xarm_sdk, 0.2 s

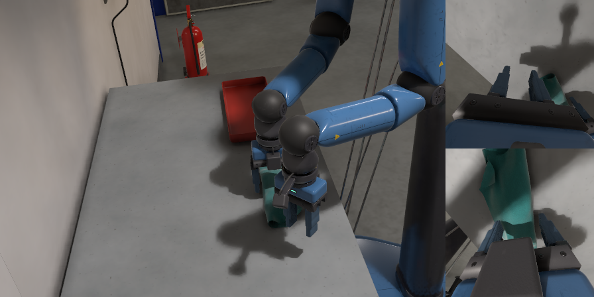R 353 139 32, 0 0 -100, 100 -5 0, 76. L 322 343 82, 0 0 -100, 71 -71 0, 40. Base. Camera 452 1141 847, 1 -82 -57, -99 6 -11
right.set_servo_cartesian([352.9, 139.0, 31.6, -179.9, 0.0, 87.2])
right.set_gripper_position(687)
left.set_servo_cartesian([322.2, 343.4, 82.4, -179.9, -0.1, 45.0])
left.set_gripper_position(365)
base.move(0.0, 0.0, 0.0)

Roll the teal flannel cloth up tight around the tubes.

right.set_servo_cartesian([353.0, 139.0, 19.3, -180.0, -0.1, 87.3])
left.set_servo_cartesian([322.2, 343.3, 82.4, -179.9, -0.1, 45.0])
base.move(-0.1, 0.0, 0.0)
